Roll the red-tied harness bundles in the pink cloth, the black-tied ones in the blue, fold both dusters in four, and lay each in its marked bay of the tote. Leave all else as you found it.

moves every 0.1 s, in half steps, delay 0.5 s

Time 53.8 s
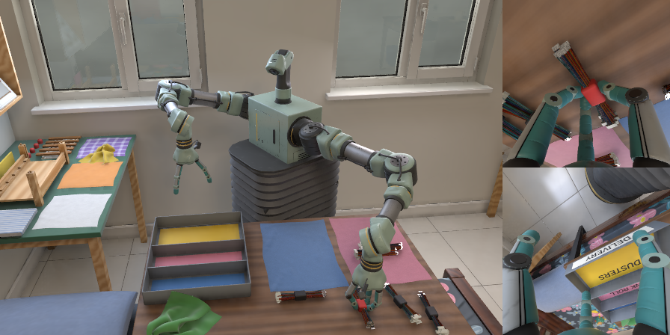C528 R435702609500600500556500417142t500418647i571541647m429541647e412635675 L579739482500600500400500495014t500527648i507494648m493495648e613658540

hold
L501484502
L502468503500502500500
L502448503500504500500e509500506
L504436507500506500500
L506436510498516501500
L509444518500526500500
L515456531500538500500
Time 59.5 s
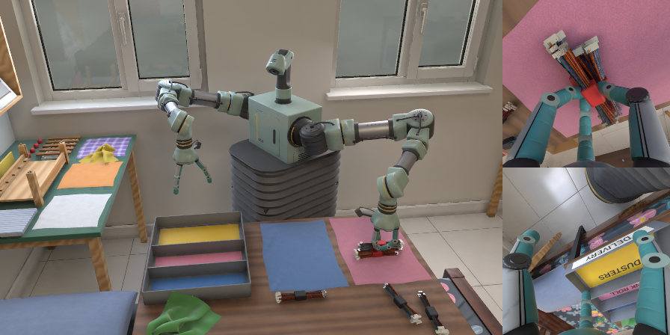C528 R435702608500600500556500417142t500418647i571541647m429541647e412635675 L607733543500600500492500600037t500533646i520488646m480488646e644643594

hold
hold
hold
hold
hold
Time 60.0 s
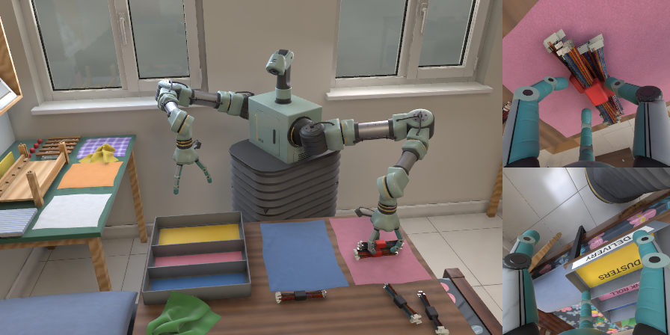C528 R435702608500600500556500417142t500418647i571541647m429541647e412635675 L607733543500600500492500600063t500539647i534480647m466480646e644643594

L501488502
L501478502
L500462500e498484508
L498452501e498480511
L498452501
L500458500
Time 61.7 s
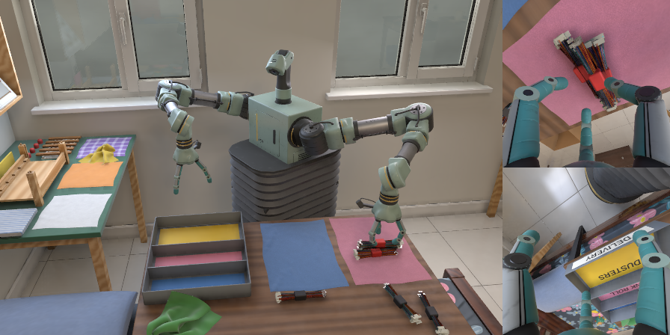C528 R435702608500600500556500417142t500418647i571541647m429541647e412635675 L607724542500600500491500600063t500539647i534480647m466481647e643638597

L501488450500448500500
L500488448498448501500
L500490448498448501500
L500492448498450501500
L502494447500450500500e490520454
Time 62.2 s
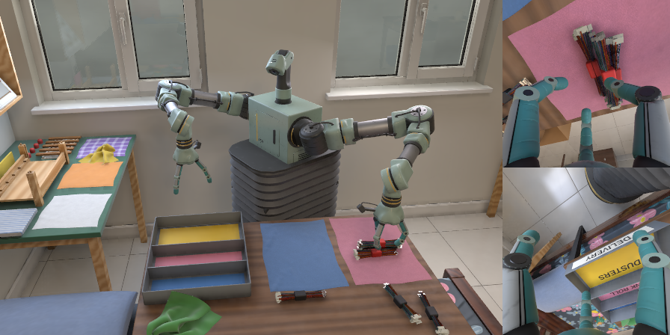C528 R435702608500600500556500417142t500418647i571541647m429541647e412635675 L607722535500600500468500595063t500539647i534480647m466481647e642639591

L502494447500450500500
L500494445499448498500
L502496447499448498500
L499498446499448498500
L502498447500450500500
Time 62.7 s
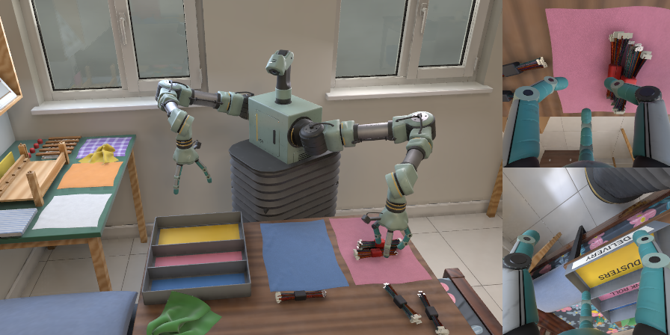C528 R435702608500600500556500417142t500418647i571541647m429541647e412635675 L607721523499600500435499576063t500539647i534480647m466481647e641642583

L500500445500450500500
L500504445500450500500e480522454
L500508445499448498500e479526452
L500510445497448499500
L500512445497448499500
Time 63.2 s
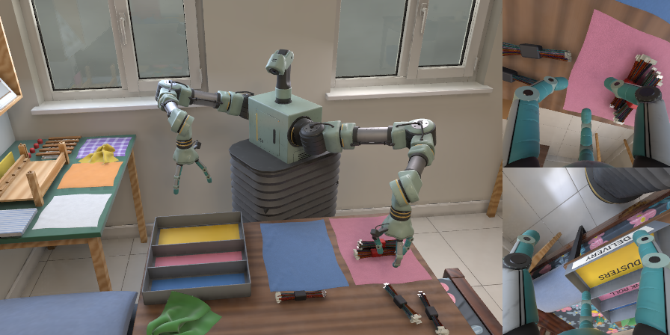C528 R435702608500600500556500417142t500418647i571541647m429541647e412635675 L608721513500600500415500552063t500539647i534480647m466481647e638644575

L502514444498450501500
L502518444500450500500
L502520444500450500500
L500522445499450498500
L502522447499450498500
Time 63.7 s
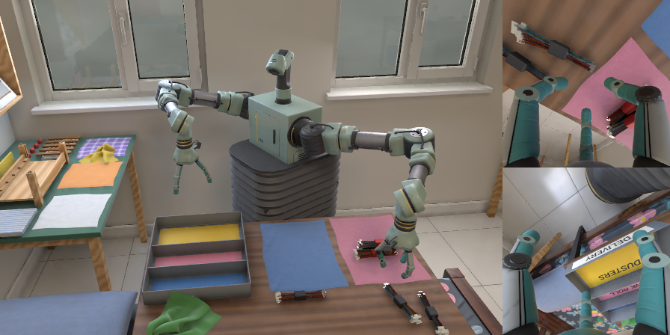C528 R435702608500600500556500417142t500418647i571541647m429541647e412635675 L608723502500600500402500520063t500539647i534480647m466481647e634649566

L501518454499456498500
L501514464500466500500e474522467
L500508478498478501500
hold
hold
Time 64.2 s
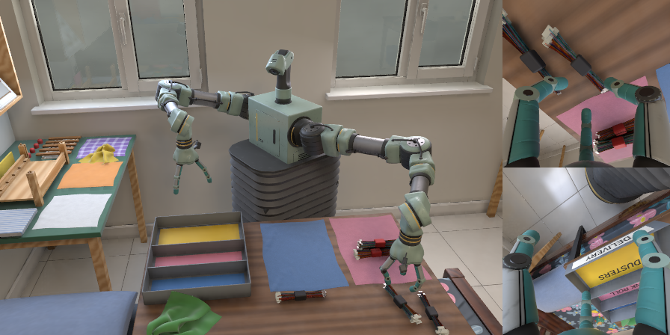C528 R435702608500600500556500417142t500418647i571541647m429541647e412635675 L608728490500600501401500483063t500539647i534480647m466481647e628653557

hold
hold
L501506502
L502518499
L502534499
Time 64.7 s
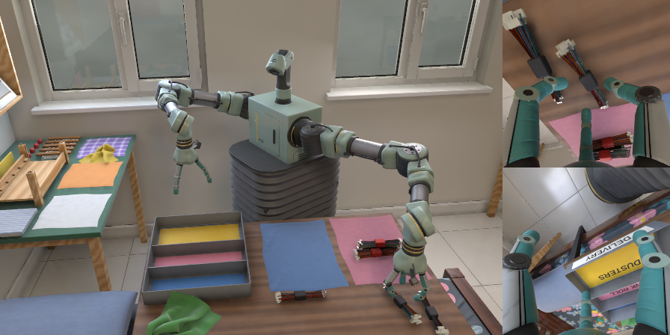C528 R435702609500600500556500417142t500418647i571541647m429541647e412635675 L608729486499600500404500471063t500539647i534480647m466481647e626655553

L503546498
L503546501500498500500
L503538501
L501522502
L501510502
hold
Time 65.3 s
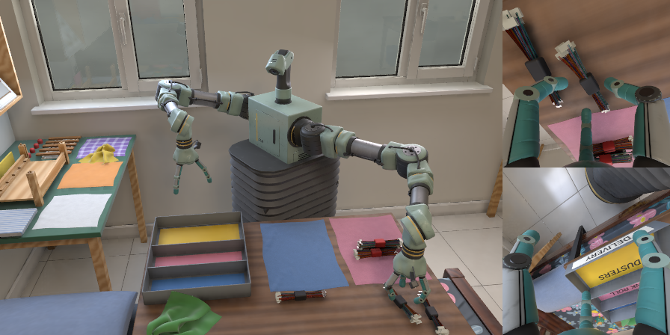C528 R435702608500600500556500417142t500418647i571541647m429541647e412635675 L608734485500600500404500471063t500539647i534480647m466481647e625657552

hold
hold
Lt500496500i497502500m504502500
Lt500495500i496503500
Lt500495500m504502500
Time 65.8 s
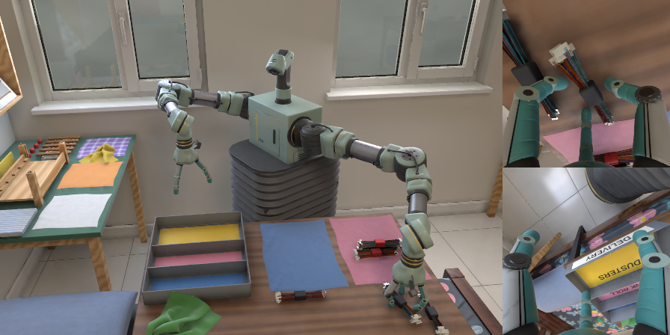C528 R435702609500600500556500417142t500418647i571541647m429541647e412635675 L609739485500600500405500470063t500539647i534480647m466481647e624658551

Lt500495500i496503500m504502500
Lt500495500i496502500m504502500
Lt500495500i496502500m504502500
Lt500495500i496502500m504502500
Lt500495500i496502500m504502500
Lt500495500i496502500m504502500
Lt500495500i496502500m504503500
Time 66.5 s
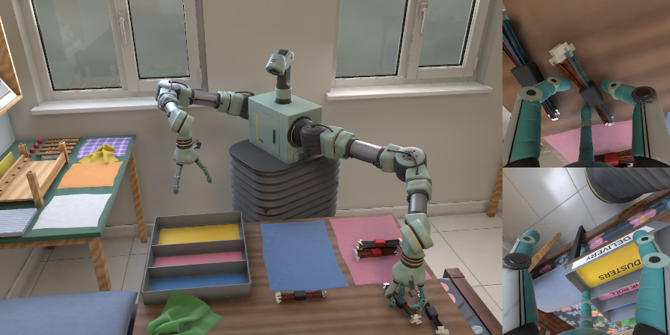C528 R435702608500600500556500417142t500418647i571541647m429541647e412635675 L609739485500600500405500470049t500532647i529484647m471483646e624658551

Lt500495500i496502500m504503500
Lt500498500i496503500m504503500
Lt500501500i496503500m504502500
Li495503500m505503500
Li495503500m505503500
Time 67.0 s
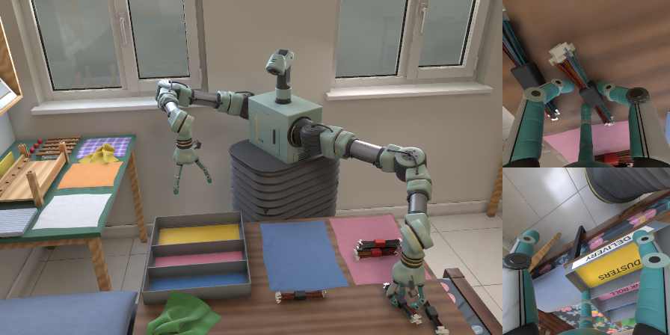C528 R435702608500600500556500417142t500418647i571541647m429541647e412635675 L609739485500600500405500470036t500524647i524486647m477486646e624658551

Li495503500m505503500
Li495504500m505503500
Li495504499m505503499
Li494504499m505504499
Li494504499m505504499
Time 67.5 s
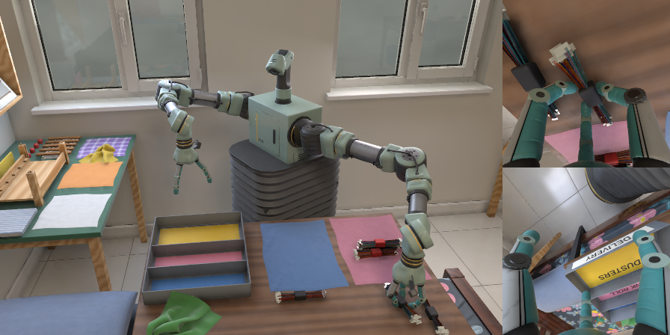C528 R435702608500600500556500417142t500418647i571541647m429541647e412635675 L609739485500600500405500470029t500525647i519488647m482489647e624658551

Lm505504499
Li495504499m505504499
Li495504499m505504499
Li495504499m505504499
Li495504499m505504499
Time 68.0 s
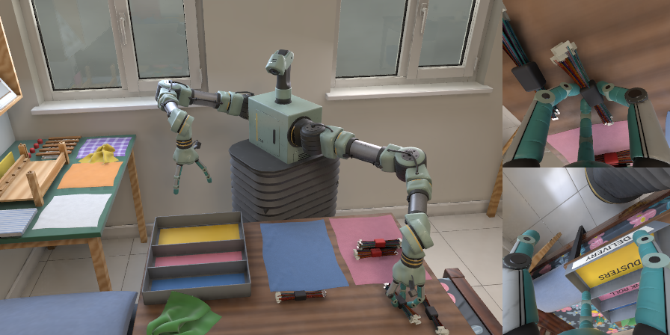C528 R435702608500600500556500417142t500418647i571541647m429541647e412635675 L609739485500600500405500470022t500526647i514491647m488492647e624658551

Li495504499m506504499
Li495504499
Lt500494498i496504497m505504497
Lt500489496i490507493m510507493
Lt500484493i484510488m516511488
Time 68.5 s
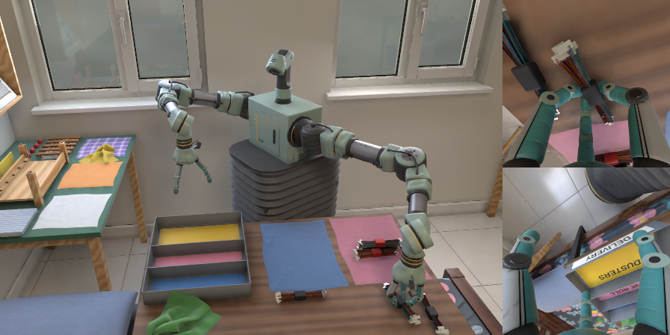C528 R435702609500600500556500417142t500418647i571541647m429541647e412635675 L609739485500600500405500470017t500527648i509493647m492494648e624658551

Lt500483493i484511488m516511488
hold
hold
L501484502
L499470503
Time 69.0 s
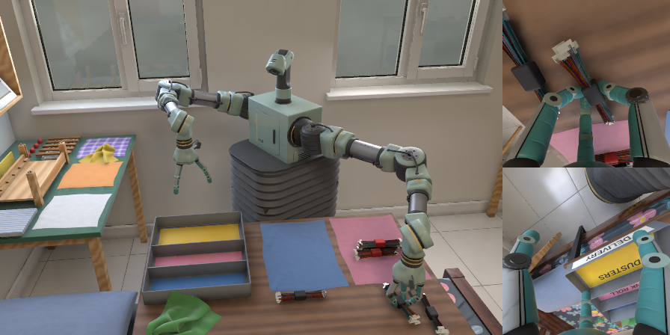C528 R435702608500600500556500417142t500418647i571541647m429541647e412635675 L609739485500600500405500470012t500526647i506495646m495495647e624658551

L497450502500498500500
L492438505500496500500e505486508
L487440509500488500500e505488508
L478448514500478500500e505494504
L461460525500468500500
L442468535500460500500
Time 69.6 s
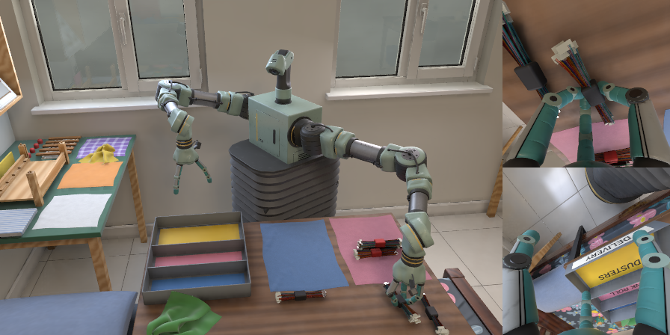C528 R435702608500600500556500417142t500418647i571541647m429541647e412635675 L608735485500600500405500470012t500526647i506495646m495495646e624657551

L421474551500456500500
L403476564500454500500
L391478575500454500500e507508507
L385482583500454500500
L384484586500452500500
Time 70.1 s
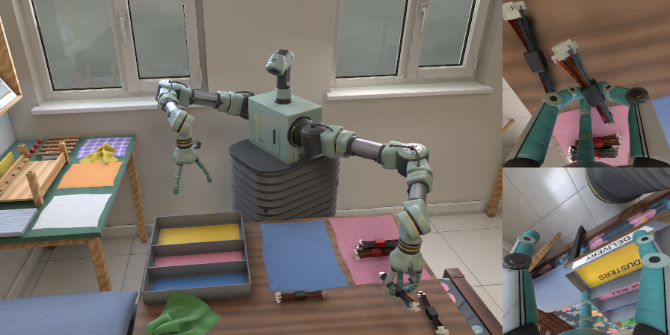C528 R435702608500600500556500417142t500418647i571541647m429541647e412635675 L603727488500600500410500456012t500526647i506495646m495495646e626655554

L387488587500452500500
L394490587501452502500
L400494585501454502500e480516477
L403498590501454502500e478522474
L407502595501452502500
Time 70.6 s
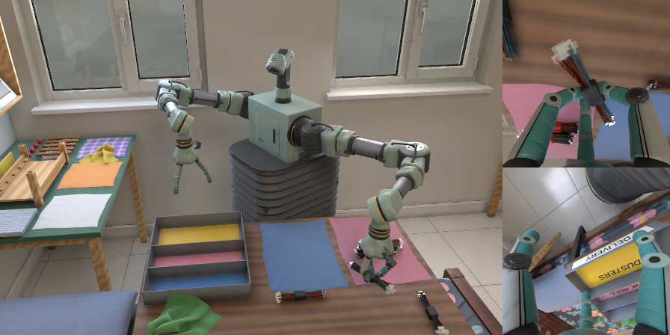C528 R435702609500600500556500417142t500418647i571541647m429541647e412634675 L581724503500600500430500429012t500526647i506495646m495495646e628655555

L407506603500452500500
L407510607500452500500
L408514609500452500500
L413516605501452502500
L422518597501452502500
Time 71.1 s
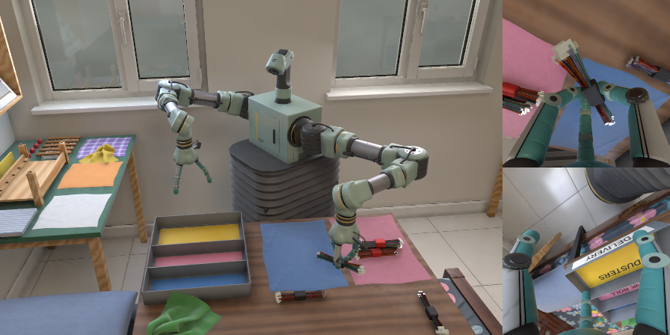C528 R435702609500600500556500417142t500418647i571541647m429541647e412635675 L563724518500600500452500412012t500526647i506495646m495495646e625658551

L434520585501452502500
L449522566501454502500
L465524549503458501500
L479526530501470502500
L489528519
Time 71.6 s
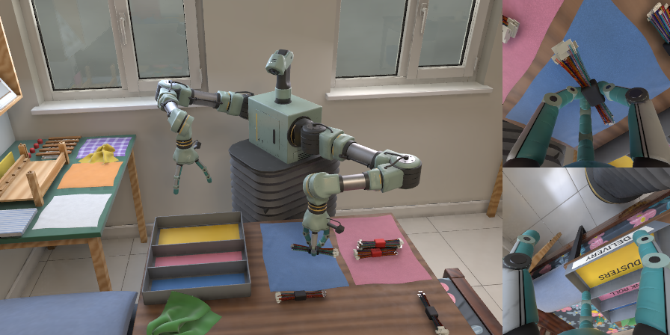C528 R435702608500600500556500417142t500418647i571541647m429541647e412635675 L544727539500600499485499401012t500526647i506495646m495495646e615661542

L493532512
L498534508500498500500
L499532506
L499526503
L499516503
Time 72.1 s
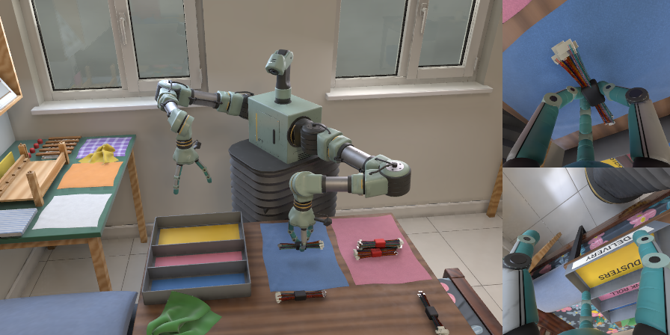C528 R435702608500600500556500417142t500418647i571541647m429541647e412635675 L538733547500600500507500400012t500526647i506495646m495495646e607662536

hold
hold
hold
hold
L502498503t500487495i489508492m511508491
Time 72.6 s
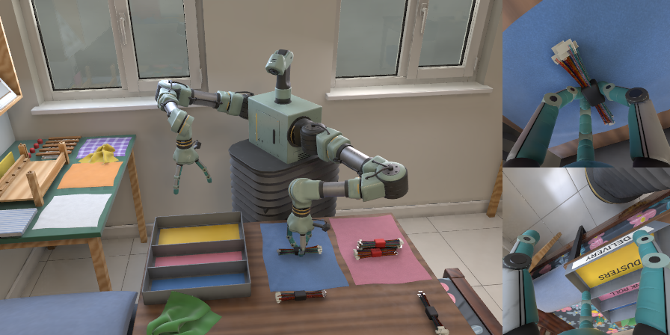C528 R435702608500600500556500417142t500418647i571541647m429541647e412635675 L537738547500600500508500400012t500526647i506495646m495495646e605663535

Lt500497498i504499498m496499498
Lt500508499i521489500m478489500
Lt500512500i527487501m476488501
Lt500513500i528486501m471485501
Lt500507500i515492500m484492500
Li505497500m493496500
hold
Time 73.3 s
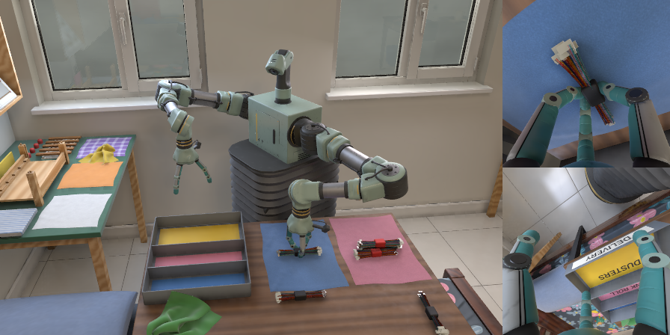C528 R435702608500600500556500417142t500418647i571541647m429541647e412635675 L537739547500600500508500400019t500528646i510492645m491493645e605663535

hold
hold
L501488502
L501478502500502500500
L500462500500506500500
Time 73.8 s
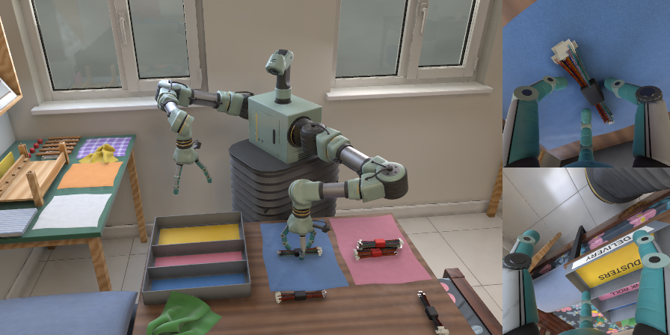C528 R435702608500600500556500417142t500418647i571541647m429541647e412635675 L537739547500600500508500400063t500539646i534480646m466480647e605663535

L500450500500508500500
L502450499500508500500
L503456501500506500500
L501472502
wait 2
L501496502
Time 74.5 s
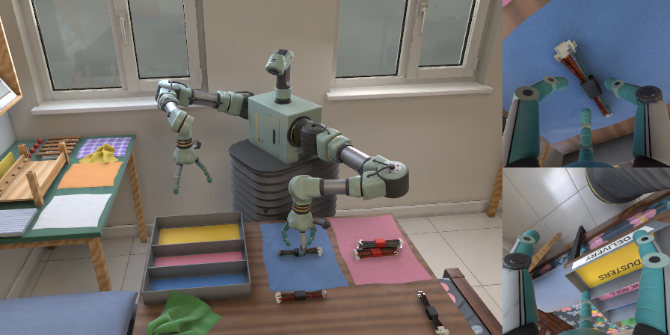C528 R435702608500600500556500417142t500418647i571541647m429541647e412635675 L538732547500600500504500400063t500539646i534480646m466480647e606662535

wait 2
L514492489500508500500
L528488473500516500500e529500519
L551480450500528500500e554498539
L569476434500538500500e568498551
L582472421498544501500e573494562
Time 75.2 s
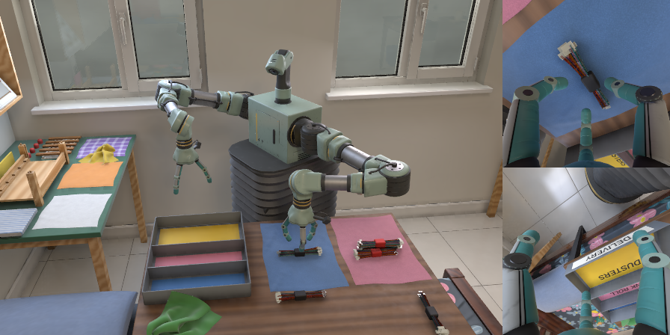C528 R435702608500600500556500417142t500418647i571541647m429541647e412635675 L538729547500600500503500400063t500539646i534480646m466480647e607662536

L589474417498548501500e565492561
L591476416498550501500
L593480415499550498500
L594482416499550498500
L595484418499550498500
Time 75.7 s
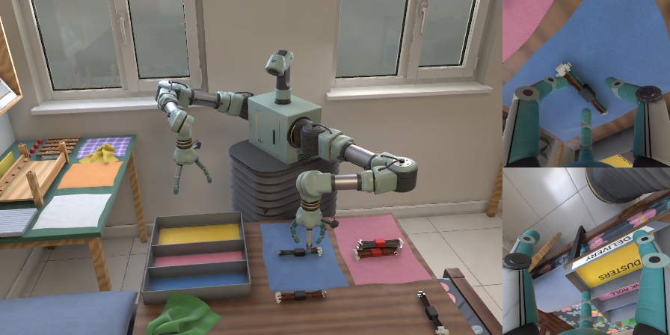C528 R435702608500600500556500417142t500418647i571541647m429541647e413635675 L547726537500600501485501401063t500539646i534480646m466480647e617661544

L596486417497550499500e524484530
L597488419498550501500
L599492420498550501500
L598496423500550500500
L598500423499548498500
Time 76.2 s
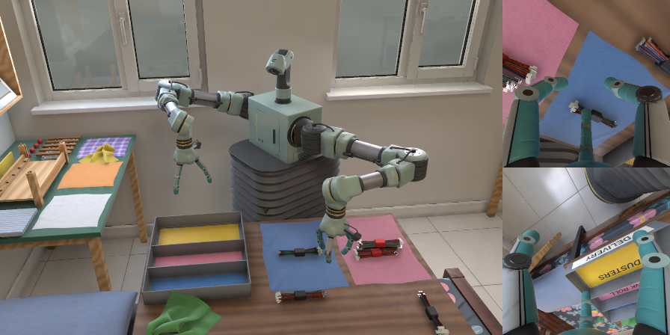C528 R435702608500600500556500417142t500418647i571541647m429541647e412635675 L564723521500600501454501411063t500539646i534480646m466480647e626658554

L598502423499548498500e494488494
L599504425497548499500e493494493
L602508425497548499500e490500488
L603510427497546499500e484504479
L603514427497546499500
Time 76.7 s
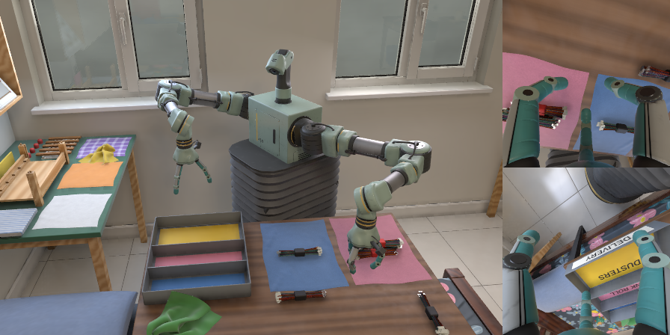C528 R435702608500600500556500417142t500418647i571541647m429541647e412635675 L583722505499600501428500431063t500539646i534480646m466480647e629654558

L602516430499546498500
L602520430499548498500
L603522431499546498500
L603524434497546499500
L590522445497538499500
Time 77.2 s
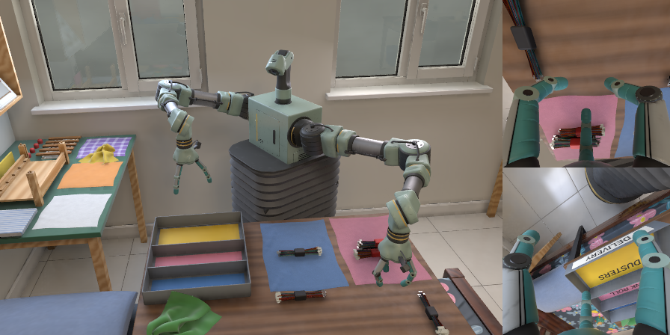C528 R435702608500600500556500417142t500418647i571541647m429541647e412635675 L605725489499600500409500459063t500539646i534480646m466480647e627653555

L572516456497532499500
L545508474
hold
L509498499499504498500
L504496502
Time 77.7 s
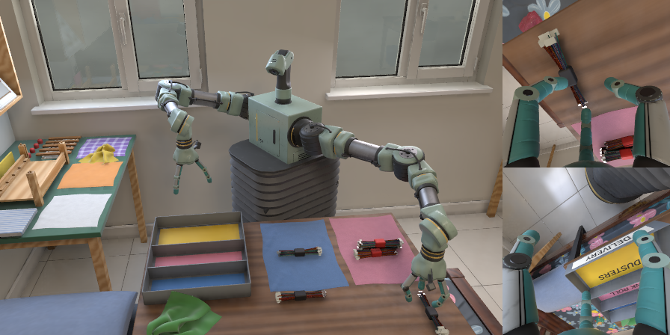C528 R435702608500600500556500417142t500418647i571541647m429541647e412635675 L622729477499600501401500485063t500539646i534480646m466480647e619657546

hold
hold
hold
L499504503
L499514503
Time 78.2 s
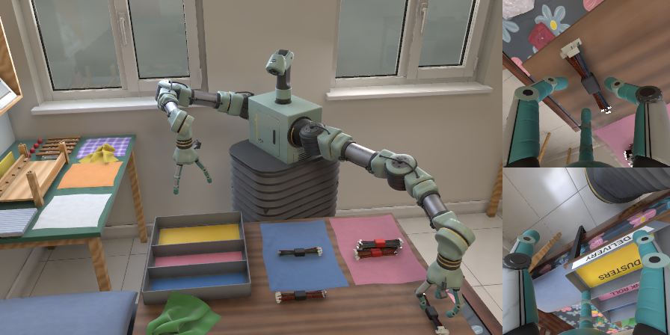C528 R435702609500600500556500417142t500418647i571541647m429541647e412635675 L628731473500600500400500494063t500539646i534480646m466480647e614659541

L499528503
L499536503
L499536503
L500530504
L500518504
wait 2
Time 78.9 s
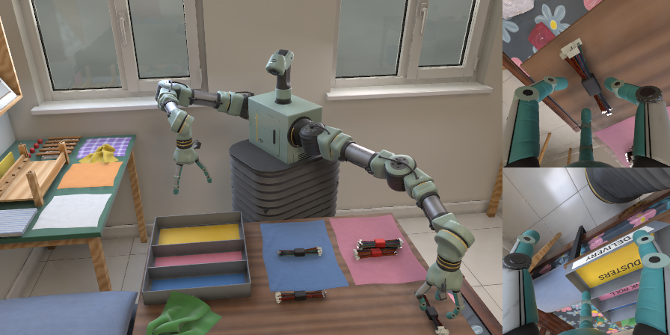C528 R435702609500600500556500417142t500418647i571541647m429541647e412635675 L628734473500600500400500494063t500539646i534480646m466480647e613660540

hold
hold
hold
hold
L497496507
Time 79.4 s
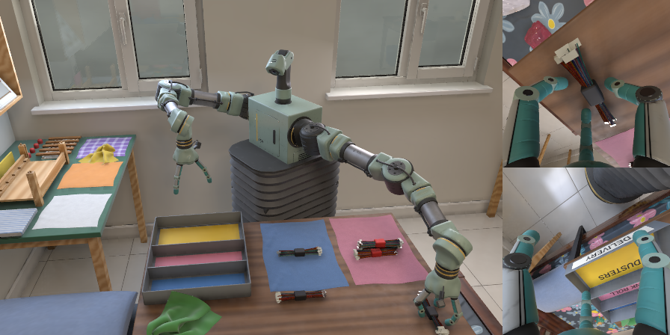C528 R435702608500600500556500417142t500418647i571541647m429541647e412635675 L628739473500600500400500494063t500539646i534480646m466480647e612662539

hold
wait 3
Lt500496500i497502500m504502500
Li496502500m504503500
Lt500496500i496502500m504503500
Lt500496500i496502500m504503500
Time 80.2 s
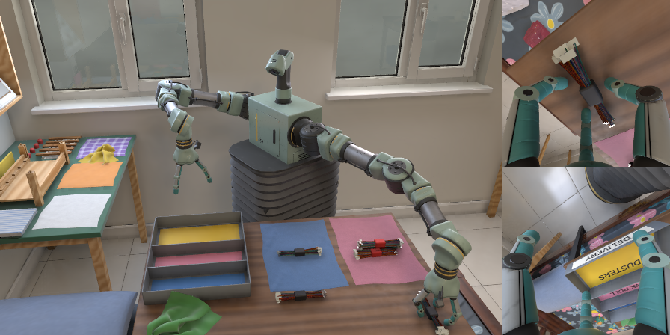C528 R435702608500600500556500417142t500418647i571541647m429541647e412635675 L628739473500600500400500494063t500539646i534480646m466480647e612662540

Lt500496500i496502500m504502500
L499496503t500496500i496502500m504502500
Lt500496500i496502500m504502500
Lt500496500i496503500m504502500
Lt500496500i496503500m504502500
Lt500496500i496503500m504502500
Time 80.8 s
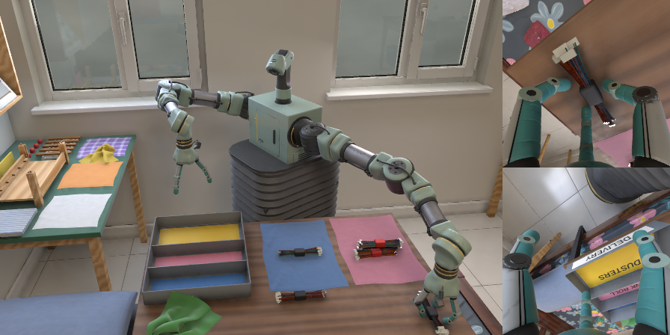C528 R435702608500600500556500417142t500418647i571541647m429541647e412635675 L628739473500600500400500494050t500533646i529483646m471484647e612662540

Lt500496500i496502500m504502500
Lt500496500i496502500m504502500
Lt500496500i496502500m504502500
Lt500496500i496502500m504503500
Lt500501500i496503500m504503500
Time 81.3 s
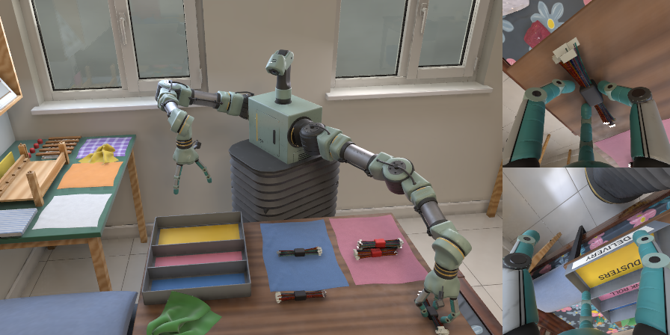C528 R435702608500600500556500417142t500418647i571541647m429541647e412635675 L628739473500600500400500494036t500527646i523487646m477487647e612662540

Li496503500m505503500
Li495504500m505503500
Li495504500m505503500
Li495504500m505504500
Li494504499m506504499
